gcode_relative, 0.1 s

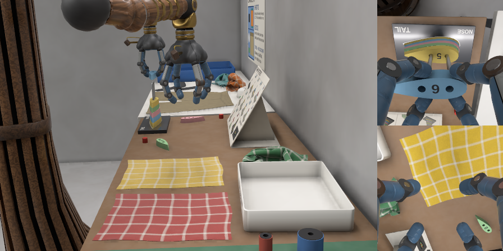R 420 -330 260, 0 0 -100, -17 99 0, 85, tips 0 -52 179, 51 0 179, 0 52 179, -52 0 179. L 465 334 253, 0 0 -100, -45 89 0, 46, tips 0 33 178, 32 1 178, -2 -33 178, -33 -1 178. Base. Camera 3 -1629 522, 29 92 -26, 95 -31 -4

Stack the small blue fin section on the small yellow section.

T1 G91 G1 X0.0 Y0.0 Z0.0 A0.0 B0.0 C0.0 S84.7
T2 G91 G1 X-0.6 Y2.2 Z-3.9 A0.0 B0.1 C-0.4 S31.2
